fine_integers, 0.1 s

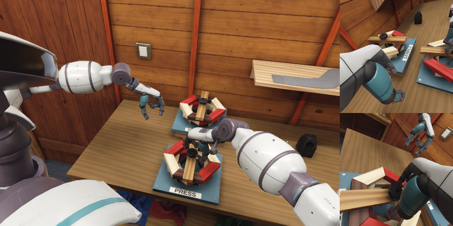R 596 -51 132, 2 12 -99, 15 98 12, 48, tips 21 11 153, 21 105 154, 8 55 93. L 644 223 182, -11 -24 -96, -90 43 -1, 32, tips 21 -22 153, 22 -94 155, 8 -54 93. Base. Camera 3 -376 839, 63 49 -60, 62 -78 1
59597,-5104,13151,2297,31173,1953,4837,2085,1095,15317,2108,10481,15423,845,5463,9301,64378,22341,18216,15567,-24614,2159,3202,2131,-2176,15329,2183,-9447,15471,812,-5389,9286,0,0,0

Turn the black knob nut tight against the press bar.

59610,-4706,13341,1069,31307,1086,4104,2083,1572,15317,2105,9950,15422,847,5481,9256,64356,22396,18241,15566,-24614,2166,3174,2097,-2148,15328,2180,-9363,15469,801,-5415,9239,-18,-6,0
